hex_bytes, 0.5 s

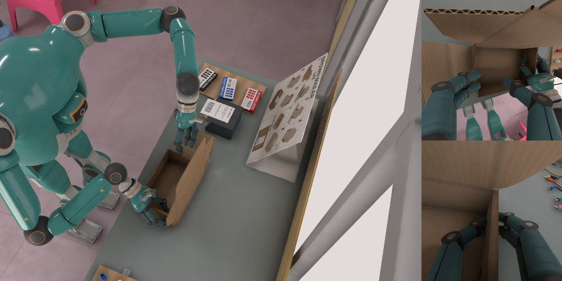R -74 1327 517, 67 63 -39, -33 -22 -92, 4, tips 0 -14 146, 12 9 145, -12 4 144. L -18 1207 734, -3 91 -42, -44 -39 -81, 40, tips 0 29 146, 12 -27 146, -12 -28 146. Base. Camera 1358, 5 84 53, 100 -6 0

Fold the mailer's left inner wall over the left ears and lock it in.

7E98CE8058107F5802FFF8008008008008008008008008007E455A72D9AE8197E7AF7800800800800800800800800800800800800
